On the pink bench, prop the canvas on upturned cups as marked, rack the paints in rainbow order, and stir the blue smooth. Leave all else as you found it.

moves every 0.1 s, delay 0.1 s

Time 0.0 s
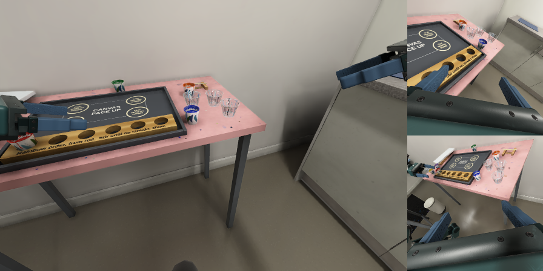C537 R569531339424555535551516584110e626557271 L430550333560546565577490437110e366553234 E495537

hold
R500499500 L500498500
R500495500e500495500 L500495500e500495500
R500490500e500489500 L500490500e500489499
R500485500e500484499 L500485500e500484499
R500481500e500480499 L500481500e500480500
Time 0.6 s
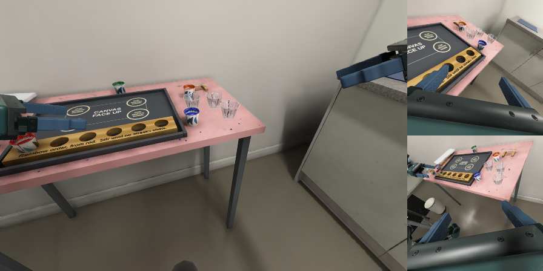C537 R569531339424555535551516584110e625558271 L430550333560546565577490437110e366554234 E495537

R500477500e500477501 L500477500e500478500
R500473500e499476503 L500473500e500478502
R500473500e499476503 L500473500e500479503
R500478500e500479501 L500479500e500480501
R500483500e500482499 L500483500e500482500
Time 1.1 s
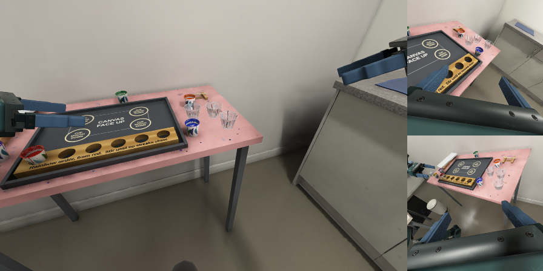C537 R569529339424555535551516584110e625556272 L430548333560546565577490437110e366553235 E495537

R500480500e500480500 L500480500e500481500
R500479500e500480500 L500479500e500480500
R500481500e500481499 L500481500e500479499
R500479500e500479500 L500479500e500479500
R500479500e500479500 L500479500e500479500
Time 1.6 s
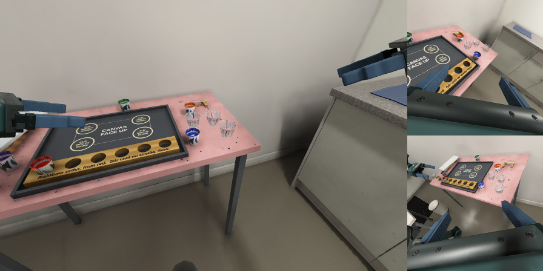C537 R569529339424555535551516584110e625556272 L430548333560546565577490437110e366553235 E495537

R500480500e500480500 L500480500e500480500
R500479500e500480500 L500480500e500480500
R500480500e500480500 L500481500e500479500
R500481500e500481499 L500481500e500480500
R500480500e500480499 L500479500e500480500
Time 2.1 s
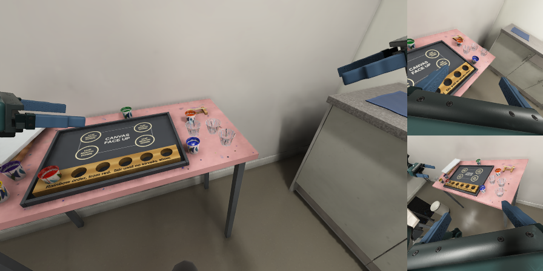C537 R569529339424555535551516584110e625556272 L429548333560546565577490437110e366553235 E495537

R500478500e500478500 L501477500e500478501
R500479500e500479500 L501479500e500478500
R500480500e500479499 L500480500e500478499
R500480500e501479499 L499480500e500478499
R500482500e501481499 L500482500e500480499
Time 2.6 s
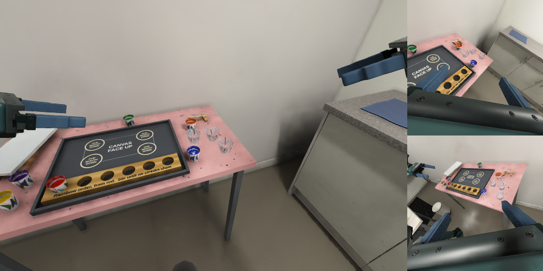C537 R569530339424555535551516584110e625556272 L430548333560546565577490437110e366553235 E495537

R500486500e501484497 L500486500e500481498
R500492500e501489497 L500492500e500486498
R500497500e500495499 L500497500e500494499
hold
hold
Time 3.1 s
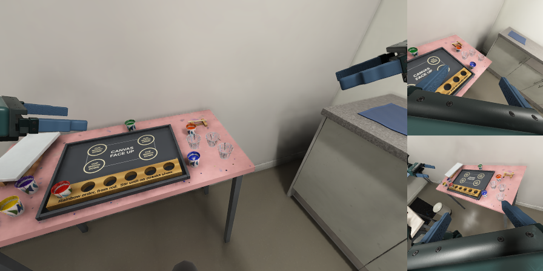C537 R569532339424555535551516584110e626557271 L430550333560546565577490437110e366553234 E495537

hold
hold
R495508499500503499500
R489520498499506497500
R481534497498510496500
R474546496498513494500
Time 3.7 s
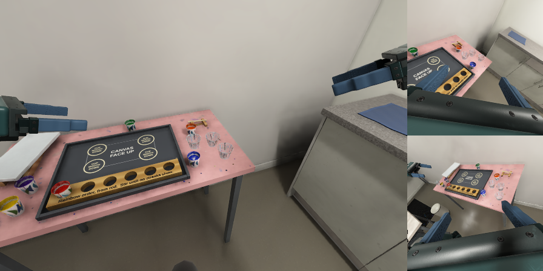C537 R565538338428557540557516581110e628558265 L430550333560546565577490437110e366553234 E495537

R470553494497515493500
R469555493497516493500
R469556493497516493500e496512503
R470556494497516493500e487527516
R470555494497517493500e479536524
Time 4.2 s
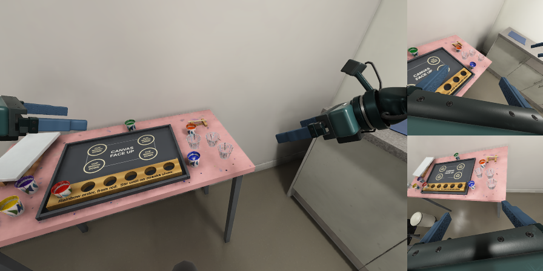C537 R550565335448567553578511562110e629560261 L430550333560546565577490437110e366553234 E495537

R470554494497517493500
R472551493498516493500
R474547493498515493500
R481534495499511495500
R489520498499506497500
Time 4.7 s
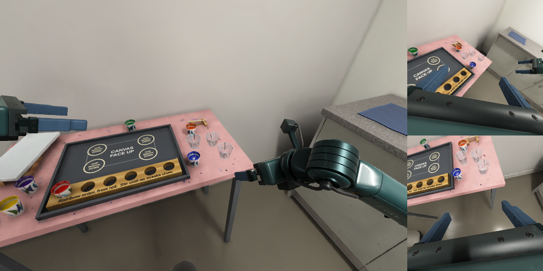C537 R534594331475575561593502535110e612583273 L430550333560546565577490437110e366553234 E495537

R496510499
hold
R500500500500500500500
hold
hold
L500503500
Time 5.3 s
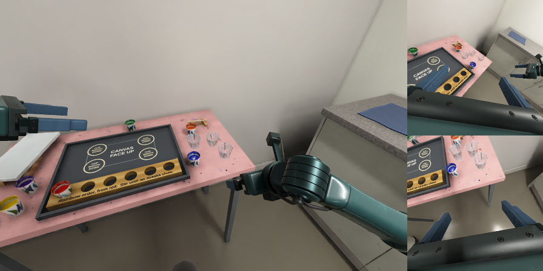C537 R531600331481577561595500530110e607587275 L430550333560546565577490437110e366553234 E495537

L501510499498500502500e501505502
L502519498496499504500e502510504
L502528498495497504500e504516504
L500536497494496505500e505521501
L497542495493495507500e506525499
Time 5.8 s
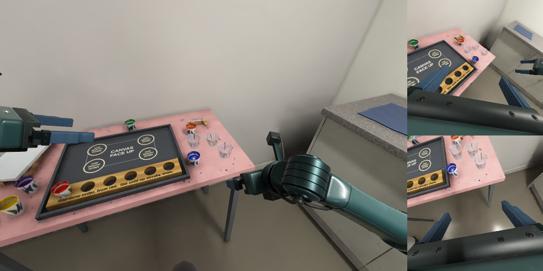C537 R531600331480576561595500530110e607587275 L430562332554555564580491440110e368560235 E495537

L494544493492492507500e508528497
L490545492492489507500e509530493
L486544490493487507500e511530489
L482541488493486506500e512529485
L479537486493485506500e512525483
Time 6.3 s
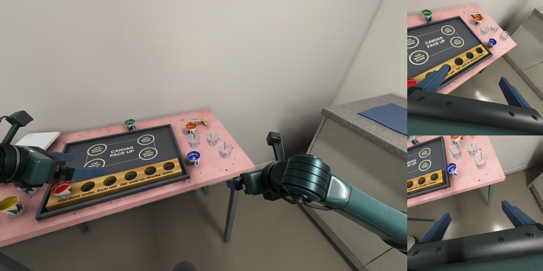C537 R531599331480576561595500530110e607587275 L424586327533569564591494460110e373576229 E495537

L478532486494485506500e511521482
L479525486495486505500e510517483
L482519487496488504500e508513486
L487513490498491503500e506508489
L493507495499495502500e503504494
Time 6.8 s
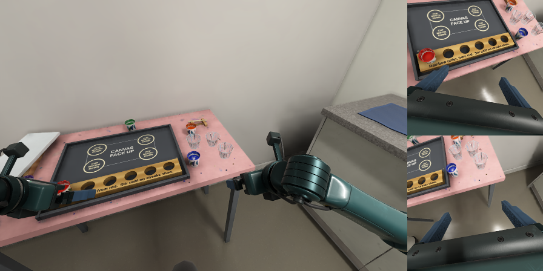C537 R531599331481577561595500530110e607587275 L413599320511576564599499483110e378584221 E495537

L497503498499498501500
hold
hold
hold
E508509
E525529
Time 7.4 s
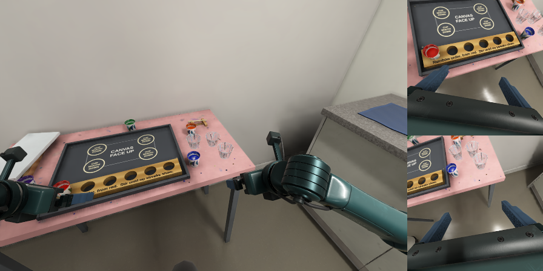C538 R532599331481576562596500530110e608587275 L413599320510577563599500484110e378584221 E495538

E542548
E545552
E532536
hold
hold
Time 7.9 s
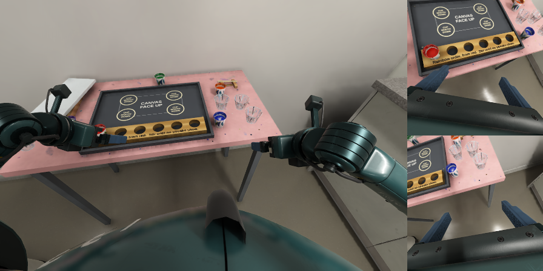C550 R550595325492576564599500512110e614583256 L431595337522577561594500467110e379580246 E506550

hold
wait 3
B501500500
B506500503
B516501507
B527502511
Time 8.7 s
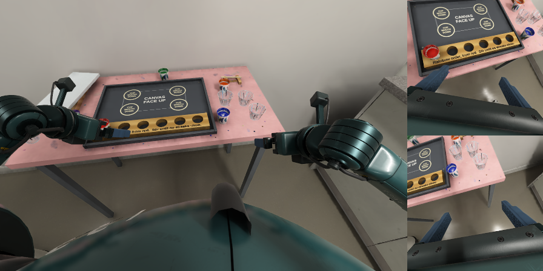C550 R551594325493576564599500511110e614583258 L432595338522576561594500466110e379580248 E506550

B537503515
B546503520
B553504523
B558505525
R500500501 B562505526
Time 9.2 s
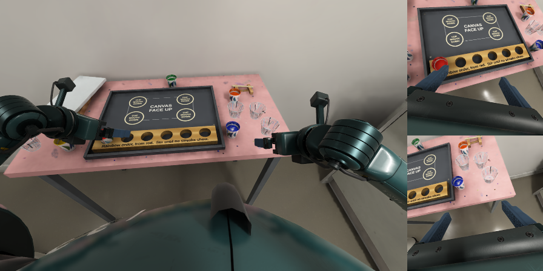C550 R551595325493576564599500511110e614583261 L432595337522577561594500466110e379580249 E506550

B565505527
B565505528
B564506528
B561505527
B557505524
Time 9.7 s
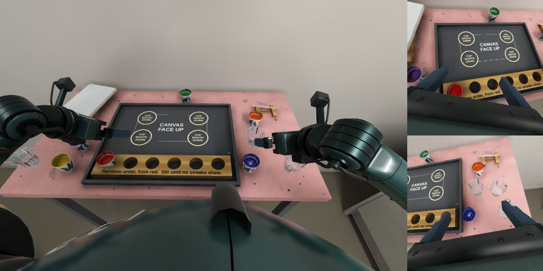C550 R551595325493577564599500511110e614583256 L432595337522577560594500466110e379580247 E506550

B550504521
B543503518
B534502515
B524502510
B513501506
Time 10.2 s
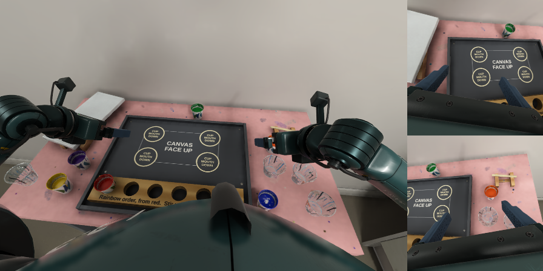C550 R551595325493577564599500511110e615582255 L432595337522577560594500466110e379580246 E506550

hold
hold
hold
hold
hold
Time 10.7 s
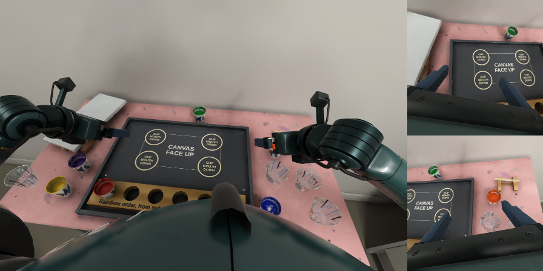C550 R551594325493576564599500511110e615583256 L432595337522577560594500466110e379580247 E506550

hold
L492502498500497500497
L482506496500494500500
L468510493500490500497
L456514490500485500500
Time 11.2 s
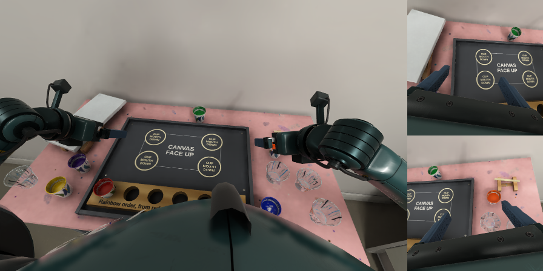C550 R551595325493577564599500511110e615583256 L428596337519577561595500470107e379580243 E506550

L446517487500482500497
L440518486500480501500
L441519486500480501497
L444518487500481501500
L444517487500482501497
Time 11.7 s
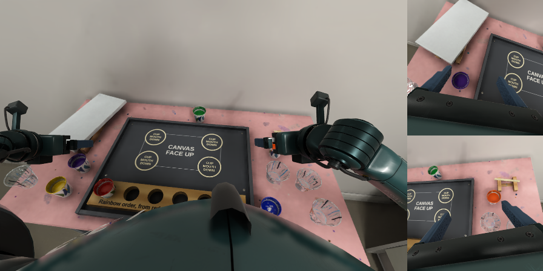C550 R551594325493576564599500511110e615583256 L396606329496576564600500506098e387586221 E506550

L444518487500481500500
L442519486500480500497
L442518485499480501500
L447516486500482501497
L455514488500485500500
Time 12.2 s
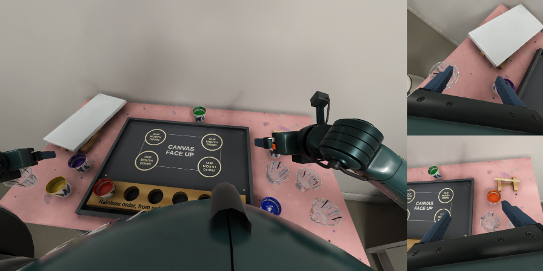C550 R551595325493576564599500511110e615583256 L365616321473577558591500542089e393589216 E506550

L470509492500490500497
L483505496500494501500
L493502498500497501497
hold
L501500501500500500497
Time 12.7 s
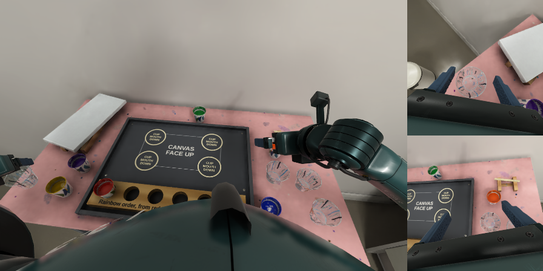C550 R551595325493576564599500511110e615583256 L353620318465577554584500554083e393590217 E506550

L501500501
hold
hold
L498505501
L496511503
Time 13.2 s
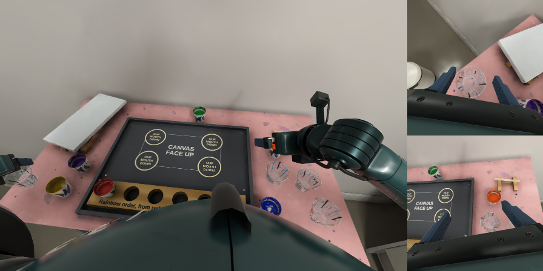C550 R551594325493576564599500511110e615583256 L352620318465577554584500554080e393591217 E506550

L495520505
L495527506500500500497
L496524504
L498517501
L500510500500500500497
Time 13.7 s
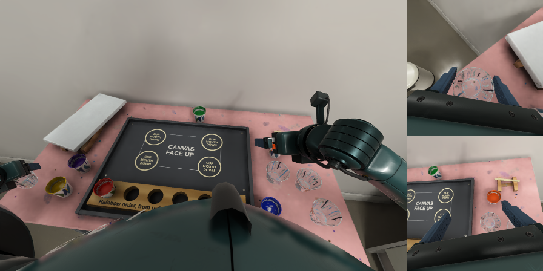C550 R551594325493576564599500511110e615583256 L350632320465577554584500554077e395593220 E506550

hold
L500501500500500500497
hold
L500500500500500500497
hold
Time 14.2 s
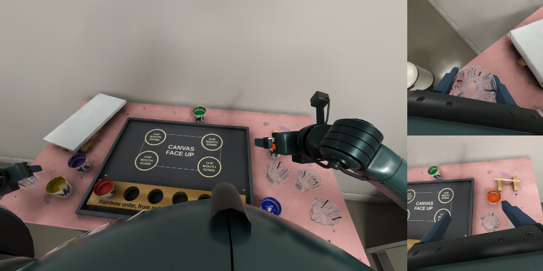C550 R551595325493576564599500511110e615583256 L350633320465577554584500554069e395593220 E506550

hold
R495497501502499504466 L500492500
R489494503503497510500 L501483500
R481489505506494518500 L509474500499500497500
R475484507509492524500 L519470501499499493500
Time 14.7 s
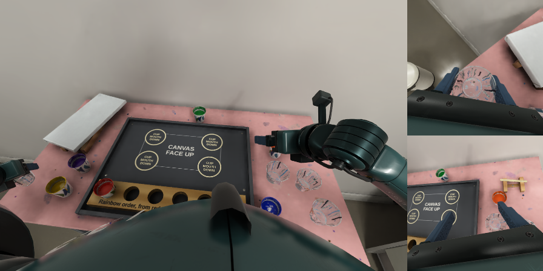C550 R546592327478571567598515516086e616583252 L352626320467578554584499554069e394592220 E506550

R472481507510491527500 L533473503498499489500
R471480506510491528500 L547481504496499485500
R470479504510491528500 L557485504495499481500e496500513
R470478503510491529500 L563486504495498479500
R471478503511491529500 L566486505494498478500
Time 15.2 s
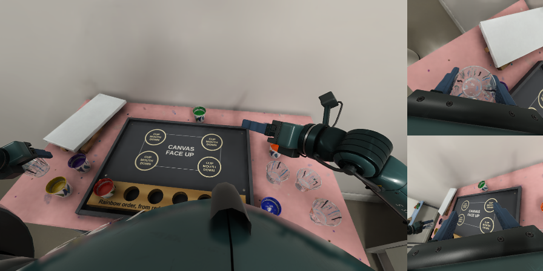C550 R531582329441540570577553535076e616587243 L375616322487586549580480556069e392592223 E506550

R473478504510491528500 L567485505494498478500
R474478503510491527500e500499507 L567485505495498478500
R477478502510492525500e509486519 L566485505495498478500
R485484502507494519500e513478523 L564484505495499478500e507508525
R493492502504497511500e512478519 L562484505495499479500e502502521
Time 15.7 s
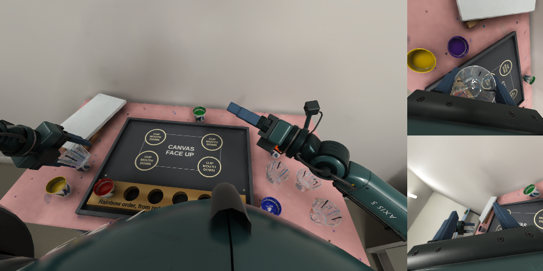C550 R517570331421490561534574557076e616585247 L414607325525588540563454563069e395597238 E506550

R498497501e508486511 L563484504495498479500e507505521
Re503495504 L565483504495498478500e517513524
L566482505495498478500e525516525
Re500500500 L566482506495498478500e530517523
L566481505495498477500e534517520
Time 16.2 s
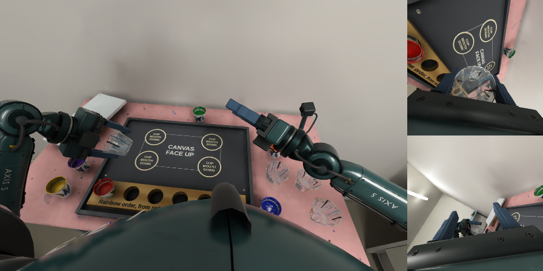C550 R517569331421486560532575558076e618581250 L449597327557575533539440570069e404603251 E506550

L566481505495499477500e537516517
Re500500500 L565481505495499478500e541515515
L563481505495498479500e543513511
Re500500500 L560481505496498480500e544511506
L558482505496498480500
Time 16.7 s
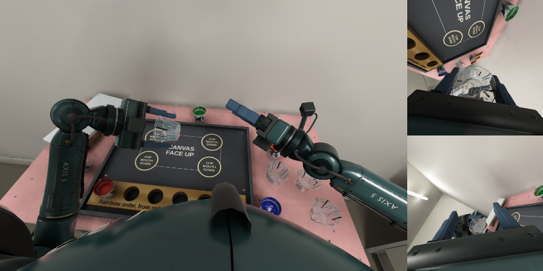C550 R517569331421486560532575558076e618582250 L482588330580552530513436576069e422609258 E506550

L557482505495498480500
L553483504496498482500
L538488503497498487500
L522493502498499492500
L509498501
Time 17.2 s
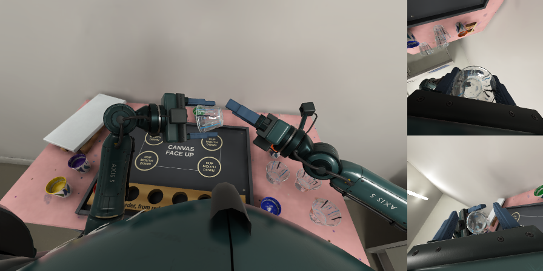C550 R517569331421486560532575558076e617582250 L508580332592527529491441580069e443612259 E506550

L502500501
hold
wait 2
L500500500500500499500
R497501499500500500497
R492504498
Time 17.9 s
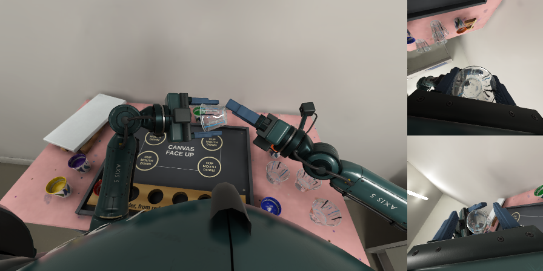C550 R516569331421486560532575558073e617583250 L509579332592524529490442581069e446612258 E506550

R485507497500499501497
R477510497e472531495
R477510498500500501497e467534492
R483508500e474524494
R490504501500500500497e486512498
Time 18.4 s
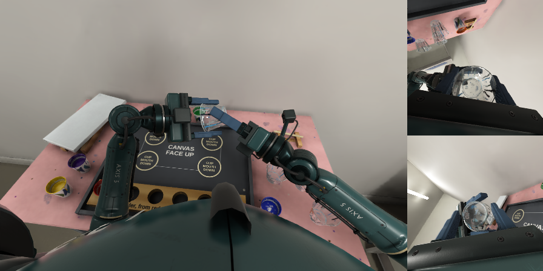C550 R507573330421485560530575559067e606595247 L509579332593524529490442581069e446612258 E506550

R496501500e494504500 L500500500
R499500499500500500497e499501500
hold
hold
hold
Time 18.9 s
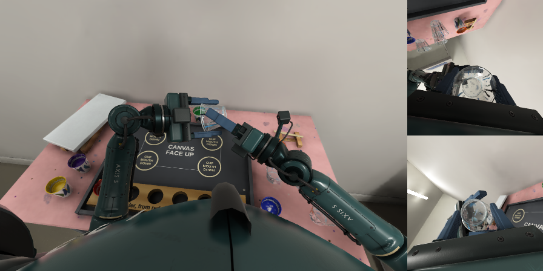C550 R505574330421485560530575559063e602598246 L509579332592524529490442581069e446612258 E506550

L500500500500500500503
hold
hold
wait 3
L500500500500500500520
hold
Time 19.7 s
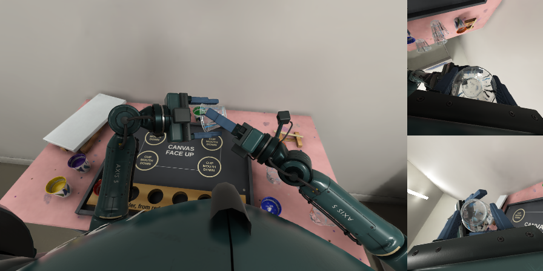C550 R505574330421485560530575559063e602598247 L509579332592524529490442581072e446612258 E506550

hold
hold
hold
hold
R501500500 L498501500
R503499500 L494502501
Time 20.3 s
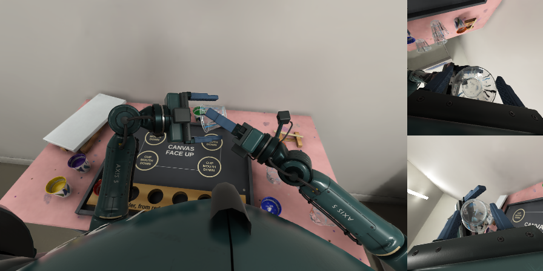C550 R505574330421485560530575559063e602598247 L509579332593524529490442581092e446612258 E506550

R507499501500500498500 L485505502501501502500
R513502502499500494500 L473508502504502504500
R513510506499499488500e516485506 L462510502508505508500e473498502
R507522512499498480500e509488513 L456511502513508513500
R502533518498498473500e498494518 L453511503517510517500
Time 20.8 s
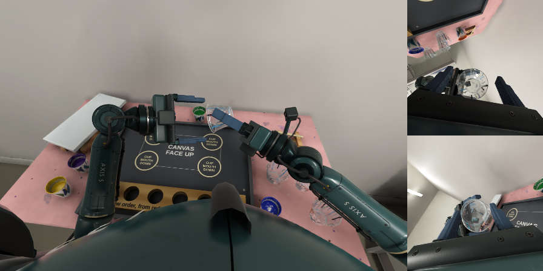C550 R510577332419497559540571559063e608593249 L495583333591531527500434575092e433611260 E506550

R500538521498498470500e493496524 L451511502518512519500
R499539521498498469500e491495529 L451510501518512519500
R500538520498499469500e488494531 L452510502519512519500
R501536520498499469500 L450511503520512520497
R502535520498498470500 L448511503520513521500
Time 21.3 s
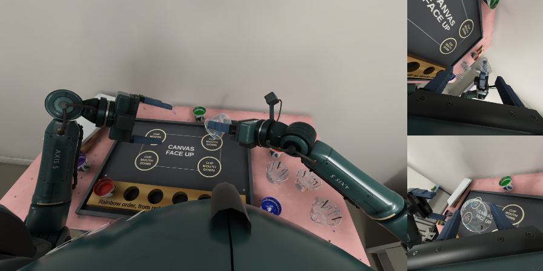C550 R510598343429544556571540558063e602590265 L468589334581554523541420544092e411604262 E506550

R502534519498498471500 L447511503520513521497
R502534518498498471500 L449510504520512520500e472485491
R502527515498499475500 L450510504519512520497e477487488
R502516510499500484500 L451510504519512520500e478487486
R502508504499500493500 L451509504519512520497e480488482
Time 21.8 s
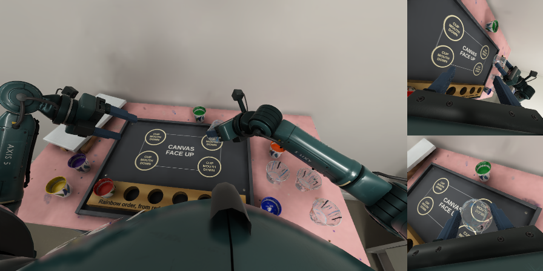C550 R511614352457574552580505560063e593586278 L442594336563572529574433505083e398597258 E506550

R501503501 L450508504519512520500e483489481
R500501500500500500500 L451508504519512519497
L451509504519512519500
L452507505518512519500
L455506505517511519500
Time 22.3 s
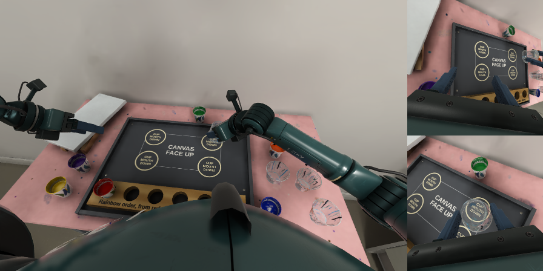C550 R511616353461576552580500560063e591586279 L412599338541579546590474465077e388590245 E506550

L464505504514508515500
L478503502509505509500
L489502501505503505500
L496501501
hold
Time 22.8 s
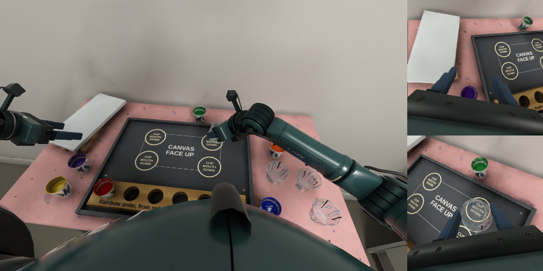C550 R511616353461576552580500560063e591586279 L398601339531576557588500452077e387590240 E506550

hold
hold
R498504503
R495510507
R492518510
